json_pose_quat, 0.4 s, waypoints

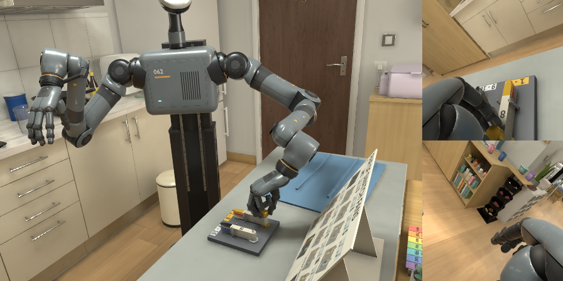R 480 -301 325, 0 1 -100, 100 0 0, 96, tips 17 -13 122, 29 106 123, 6 107 125, -18 107 121. L 506 290 64, 1 0 -100, -16 99 0, 14, tips 17 -32 123, 25 -62 125, 6 -62 124, -14 -43 56. Base. Camera 1338 241 596, -93 -10 -34, -8 99 -7
{"right": {"position": [0.480, -0.301, 0.325], "rotation": [0.003, -0.709, -0.705, -0.001], "gripper": 0.096, "thumb": [0.017, -0.013, 0.122], "index": [0.029, 0.106, 0.123], "middle": [0.006, 0.107, 0.125], "ring": [-0.018, 0.107, 0.121]}, "left": {"position": [0.506, 0.290, 0.064], "rotation": [0.006, -0.082, 0.997, -0.001], "gripper": 0.014, "thumb": [0.017, -0.032, 0.123], "index": [0.025, -0.062, 0.125], "middle": [0.006, -0.062, 0.124], "ring": [-0.014, -0.043, 0.056]}, "base": [0.000, 0.000, 0.000]}

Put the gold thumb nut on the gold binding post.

{"left": {"position": [0.506, 0.291, 0.063], "rotation": [0.001, 0.153, 0.988, 0.000], "gripper": 0.000, "thumb": [0.018, -0.043, 0.120], "index": [0.025, -0.055, 0.123], "middle": [0.006, -0.057, 0.123], "ring": [-0.013, -0.043, 0.056]}}
